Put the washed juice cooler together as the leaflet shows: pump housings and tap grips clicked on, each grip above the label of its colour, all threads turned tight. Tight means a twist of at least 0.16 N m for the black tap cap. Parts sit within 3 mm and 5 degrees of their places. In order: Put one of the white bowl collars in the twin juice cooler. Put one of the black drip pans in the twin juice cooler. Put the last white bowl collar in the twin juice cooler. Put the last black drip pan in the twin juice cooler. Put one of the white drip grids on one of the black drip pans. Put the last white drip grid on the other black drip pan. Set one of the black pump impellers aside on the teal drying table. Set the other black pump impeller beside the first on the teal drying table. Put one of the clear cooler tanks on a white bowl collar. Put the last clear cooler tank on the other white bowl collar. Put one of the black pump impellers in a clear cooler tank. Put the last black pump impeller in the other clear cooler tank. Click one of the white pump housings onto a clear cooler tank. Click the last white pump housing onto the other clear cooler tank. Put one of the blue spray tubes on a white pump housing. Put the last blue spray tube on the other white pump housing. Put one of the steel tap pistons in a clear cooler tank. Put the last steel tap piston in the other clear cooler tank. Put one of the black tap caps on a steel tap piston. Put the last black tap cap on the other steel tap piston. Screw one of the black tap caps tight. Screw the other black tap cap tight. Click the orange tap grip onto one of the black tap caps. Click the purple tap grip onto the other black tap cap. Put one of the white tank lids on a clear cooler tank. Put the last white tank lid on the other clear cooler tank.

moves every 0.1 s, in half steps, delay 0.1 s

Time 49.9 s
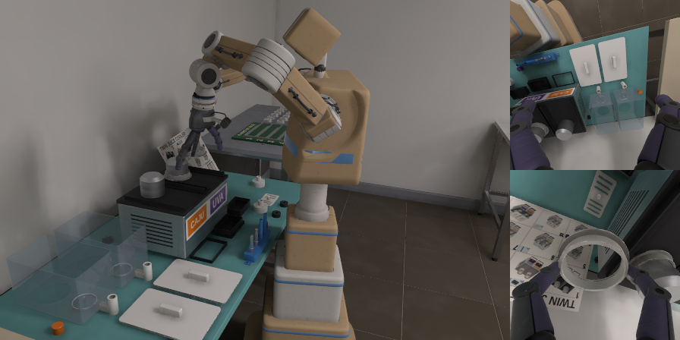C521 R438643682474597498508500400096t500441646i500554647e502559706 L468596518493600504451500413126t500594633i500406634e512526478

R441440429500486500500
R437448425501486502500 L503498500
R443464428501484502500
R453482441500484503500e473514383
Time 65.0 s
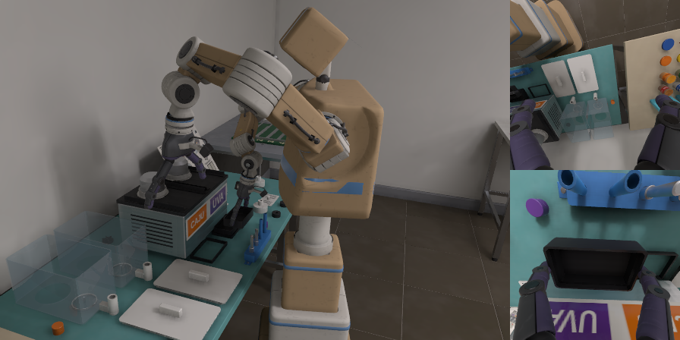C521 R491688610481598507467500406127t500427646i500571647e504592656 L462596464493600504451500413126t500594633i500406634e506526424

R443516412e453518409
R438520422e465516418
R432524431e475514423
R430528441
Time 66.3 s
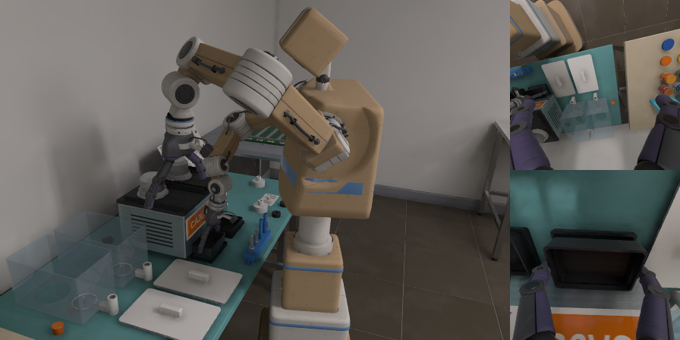C521 R465700584481598507467500406127t500427646i500571647e491600622 L462596463493600504451500413126t500594633i500406634e506526424

R502498506
hold
hold
R504496502
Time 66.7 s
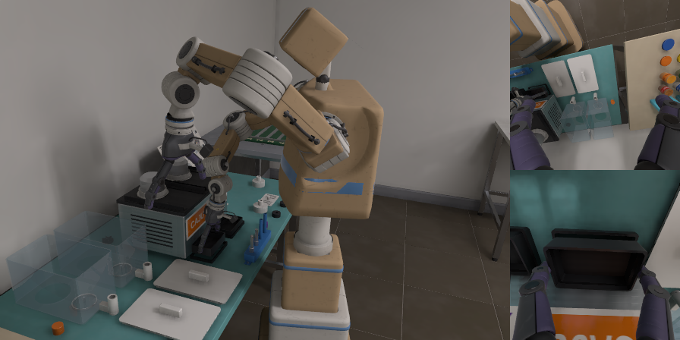C521 R465701585481598507467500406127t500427646i500571647e491600623 L462596463493600504451500413126t500594633i500406634e506526424

hold
R502500503
R502508503502502503500
R504514502
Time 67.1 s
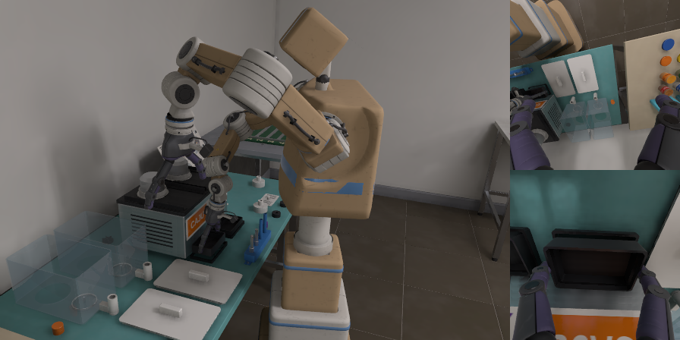C521 R466701585481598507467500406127t500427646i500571647e491600623 L462596463493600504451500413126t500594633i500406634e506526424

R504516502
R502518503501500502500
R501518502
R501514502
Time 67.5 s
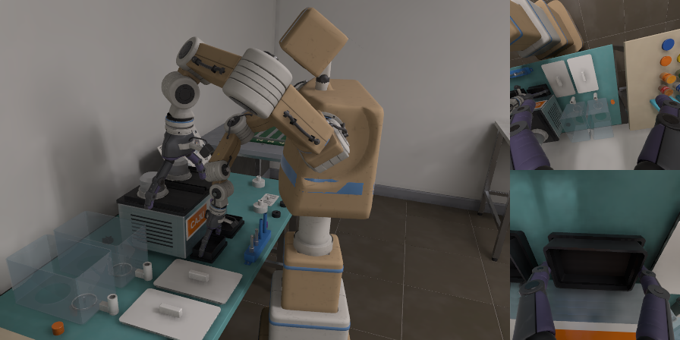C521 R466705585480597509466502406127t500427646i500571647e492603621 L462596463493600504451500413126t500594633i500406634e506526424

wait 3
Rt500507502i500489503
Rt500503501i500496501
Rt500499500i500501500
Rt500497499i500503500
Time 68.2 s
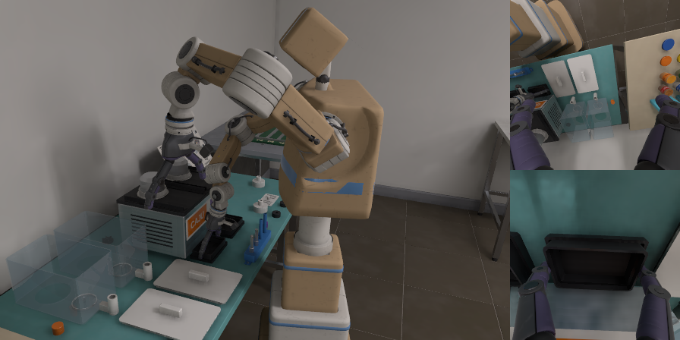C521 R466707585479597509466501406127t500426646i500572647e493604620 L462596463493600504451500413126t500594633i500406634e506526424

Rt500495498i500505499
Rt500495497i500506497
Rt500497498
hold
hold
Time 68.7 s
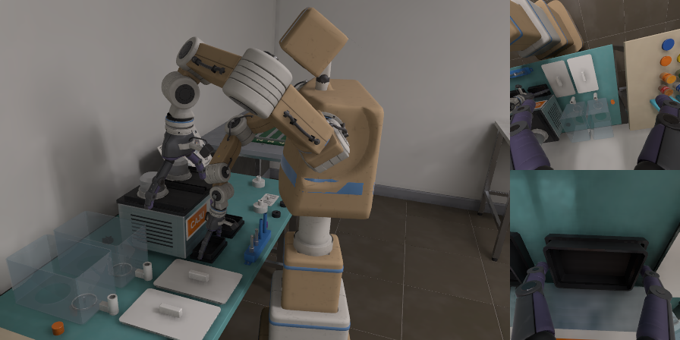C521 R466707585479597509466501406127t500421643i500578645e493604620 L462596463493600504451500413126t500594633i500406634e506526424

hold
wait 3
R503484500
R503468500
R501464502
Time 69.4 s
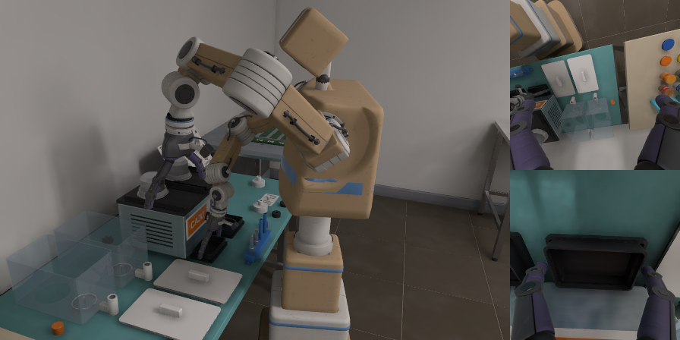C521 R466706585479597509466501406127t500420643i500579644e493604621 L462596463493600504451500413126t500594633i500406634e506526424

R500466503
R501478502
hold
hold
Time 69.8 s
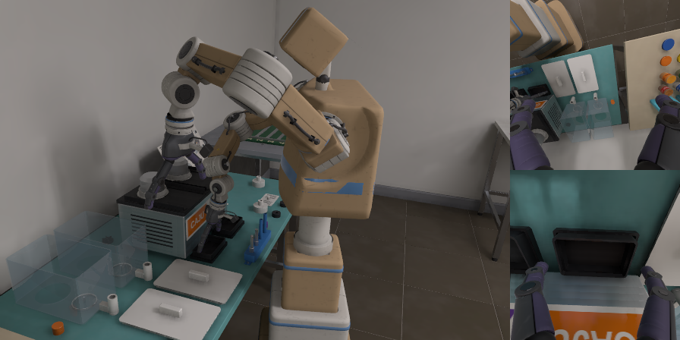C521 R466699585479597509466501406127t500420643i500579644e491601623 L462596463493600504451500413126t500594633i500406634e506526424

R520482515t500506502i500496502e497486518
R541466532t500516503i500489503e500478541
R558468554t500514502i500489503e510482564
R567478572t500508501i500490502e522488579
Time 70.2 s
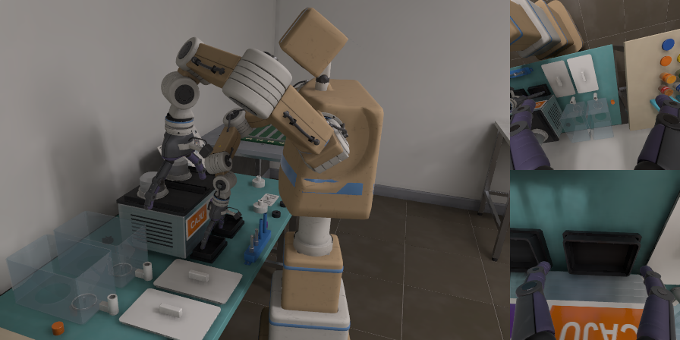C521 R470696588479597509466501406127t500427645i500576645e491598627 L462596463493600504451500413126t500594633i500406634e506526424

R568486586t500507500i500487500e533488589
R562490591500498500500t500506500i500488500e542486592
R553492596500490500500i500489500e554480597
R547492598499480498500t500504500i500488500e570472600
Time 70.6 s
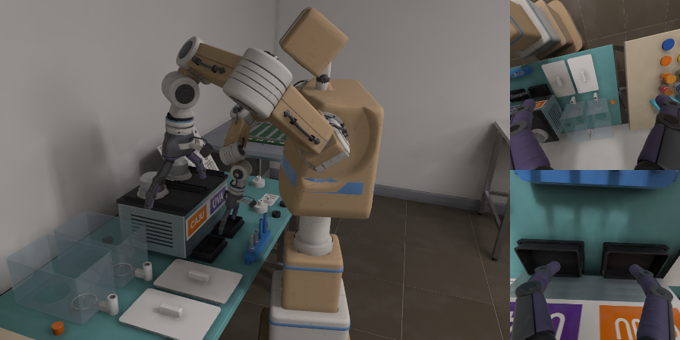C521 R483693605478597508467501406104t500440646i500560647e498595645 L462596463493600504451500413126t500594633i500406634e506526424

R540492601500462497500t500505500i500488500
R535492602499444498500t500507500i500488500
R530490599498434501500t500508500i500488500
R525490595498428501500t500508500i500488500
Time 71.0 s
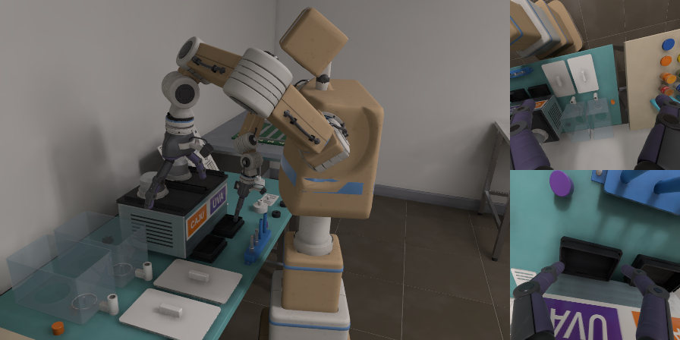C521 R492691626478598503492501400085t500446646i500547647e516588668 L462596464493600504451500413126t500594633i500406634e506526424

R520492589500426500500t500508500i500488500
R518492583500428500500t500508500i500488500
R518492578500430500500t500508500i500488500
R520492576500428500500t500509500i500489500
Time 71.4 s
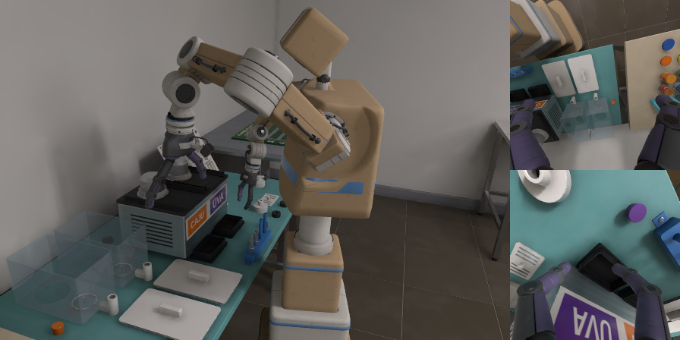C521 R496690645480598491543501410061t500456646i500533647e536580679 L462596464493600504451500413126t500594633i500406634e506526424

R520494573500428500500t500512500i500495500e531496506
R520494571500428500500t500512500i500496500
R522496569502428499500t500512500
R522496567502428499500t500501499i500495499
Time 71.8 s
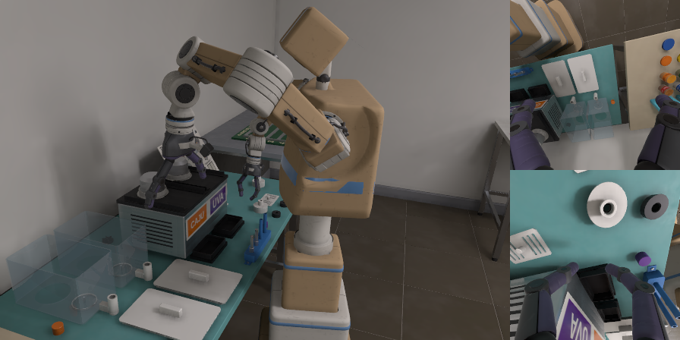C521 R500689661487597482583500444039t500469646i500524647e544578681 L462596464493600504451500413126t500594633i500406634e506526424

R524496563502428499500t500504499i500491498
R526496561500428500500i500498500
R529500559500428500500t500507499i500496499
R532500556503430500500t500503501i500504501
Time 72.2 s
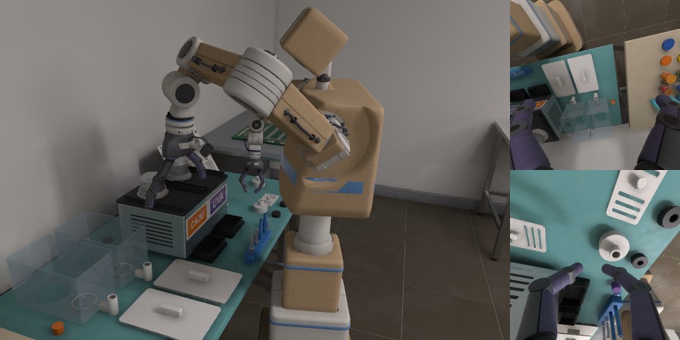C521 R505689675499597478600500494026t500475645i500517646e541578681 L462596464493600504451500413126t500594633i500406634e506526424

R535502554503430500500t500501500i500500499
R535504551503428500500t500500501i500504501e479516493
R540506550502428499500e485520491
R543508548502428499500
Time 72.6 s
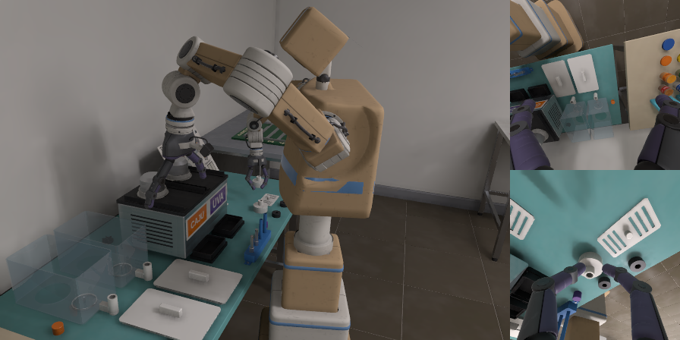C521 R512690688509598481589500545025t500478646i500519646e537580679 L462596464493600504451500413126t500594633i500406634e506526424

R544510542501430502500
R541512536501432502500
R534514527502442499500
R522514515502458499500
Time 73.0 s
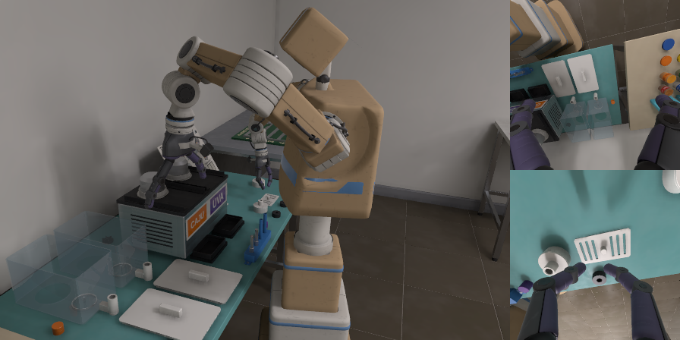C521 R522693698517598488555501584027t500478646i500521647e536582679 L462596464493600504451500413126t500594633i500406634e506526424

R512508506503478500500
hold
R502496499
R502496499500500500500
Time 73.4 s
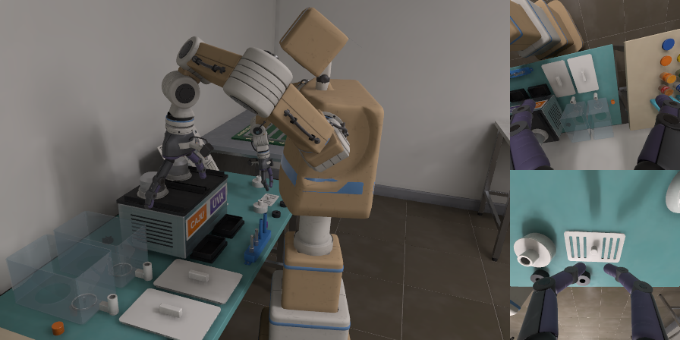C521 R525696700520598493537500593027t500478646i500521647e535583678 L462596464493600504451500413126t500594633i500406634e506526424

hold
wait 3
R502496496
R501494494
hold
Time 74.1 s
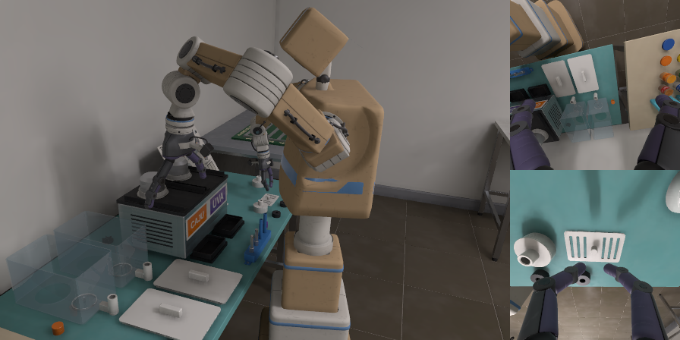C521 R525695700520598492537500593027t500478646i500521647e535583678 L462596464493600504451500413126t500594633i500406634e506526424

hold
hold
R503516498
R503534498498500501500
R500538497
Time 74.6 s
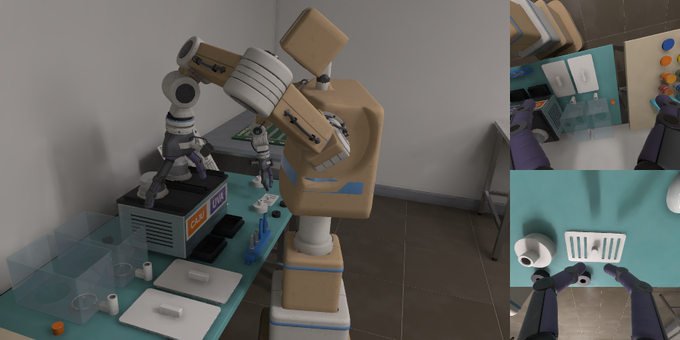C521 R525697699520598492537500593027t500478646i500521647e534584678 L462596464493600504451500413126t500594633i500406634e506526424

R500536497
R502534499
R502530499501500502500
R502516499
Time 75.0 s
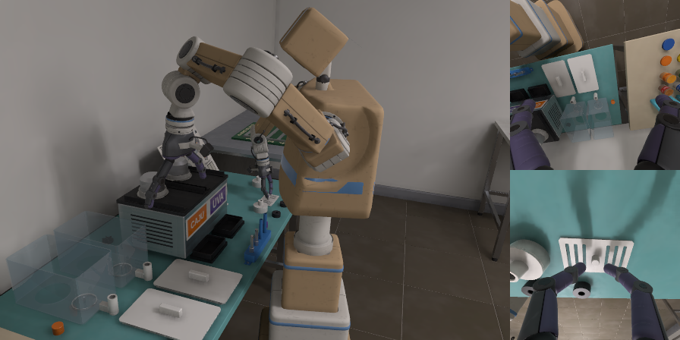C521 R524706699520598491537501593027t500478646i500521647e531592674 L462596464493600504451500413126t500594633i500406634e506526424

hold
hold
hold
Rt500505500i500495500
hold
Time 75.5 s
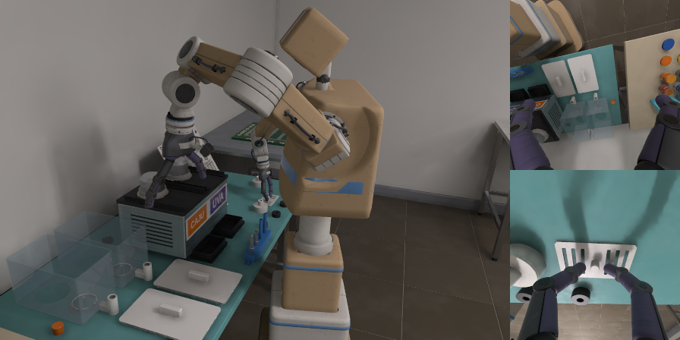C521 R524708699519598492538501593027t500478646i500521647e530595673 L462596464493600504451500413126t500594633i500406634e506526424

Rt500505500i500495500
Rt500505500i500495500
Rt500505500i500495500
Rt500505500i500495500
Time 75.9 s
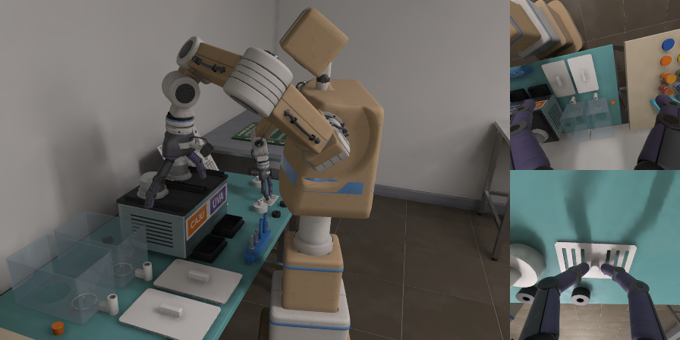C521 R524708699519598492538501593016t500484646i500516647e530595673 L462596464493600504451500413126t500594633i500406634e506526424

Rt500501500i500499500
Rt500504498i500494497
Rt500507496i500489495
Rt500509496i500486494
Ri500488495
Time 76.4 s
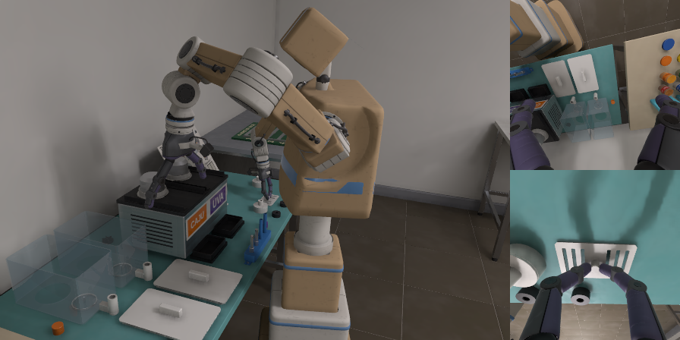C521 R524708700519598492538501593010t500487646i500513646e530595673 L462596464493600504451500413126t500594633i500406634e506526424

hold
Ri500488495
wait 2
R502474499
R500448497
R494426489
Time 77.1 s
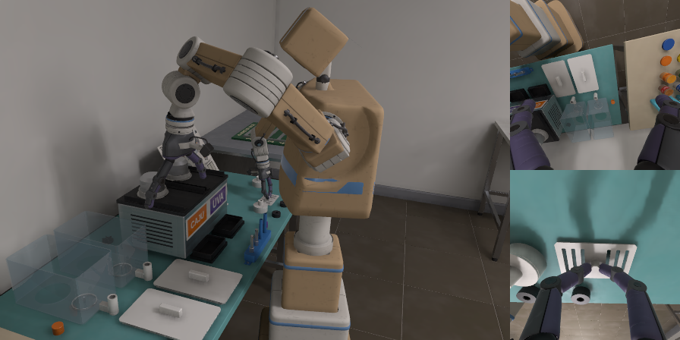C521 R524706700519598492537500593010t500487646i500513646e531593674 L462596464493600504451500413126t500594633i500406634e506526424

R484418477500502500500
R473422453499514498500
R463436427499528498500
R461450409499544498500
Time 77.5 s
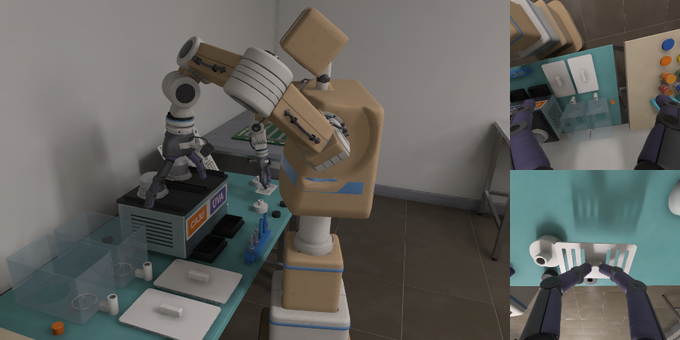C521 R521691695518598492541500591009t500487646i500513646e537579679 L462596464493600504451500413126t500594633i500406634e506526424

R463464402499554498500
R466472399499560498500
R466474397499562498500
R467476394497562500500
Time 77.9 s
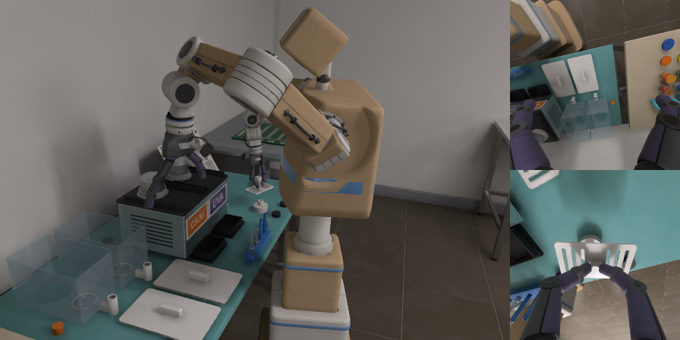C521 R512683674514598486571500570009t500487646i500513646e541575681 L462596464493600504451500413126t500594633i500406634e506526424

R469476394498562501500
R471476396500564500500
R472474397499562498500
R471470393497564500500
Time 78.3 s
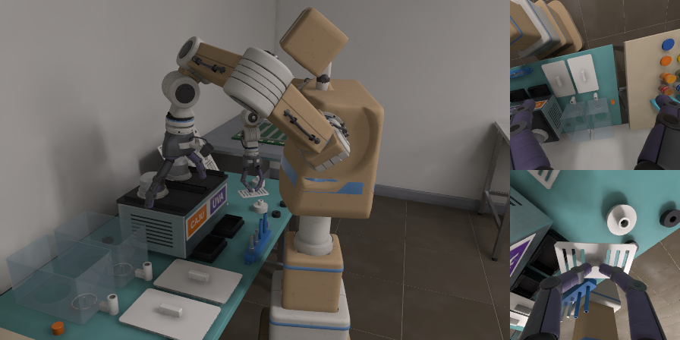C521 R505678652506598481595500531009t500487646i500513646e540575681 L462596464493600504451500413126t500594633i500406634e506526424

R472468394498566501500
R473466399500564500500
R472462400499566498500
R470458401497568500500e423498467
